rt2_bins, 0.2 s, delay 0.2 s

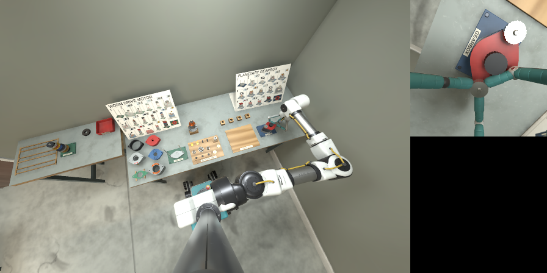R 341 -676 64, 0 0 -100, 100 -6 0, 18, tips 0 -15 165, 14 8 166, -13 9 166. Base. Camera 86 -32 1009, 34 -11 -93, -33 -94 -1

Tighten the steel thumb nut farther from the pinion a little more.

0 128 128 128 128 128 100 250 128 128 128 128 128 128 128 128 128 128 128 128
